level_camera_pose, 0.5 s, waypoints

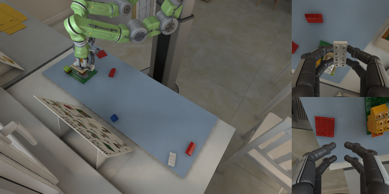R -336 816 1012, 0 100 0, -74 0 -68, 18, tips 18 -17 146, 18 17 147, -18 17 146, -18 -17 146. L -281 753 743, 1 100 1, -22 1 -98, 25, tips 18 19 145, 18 -21 146, -18 -21 146, -18 20 146. Base. Camera 919, 5 81 58, 100 -6 0
R416704503500600500426500432018t500500500i500500500m500500500r500500500 L430688436501600501478501402025t500500500i500500500m500500500r500500500 B500500500

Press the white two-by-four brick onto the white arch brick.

R416704503500600500426500432019 L412688451500600501445501417010t500471485i500542475m500542475r500458475
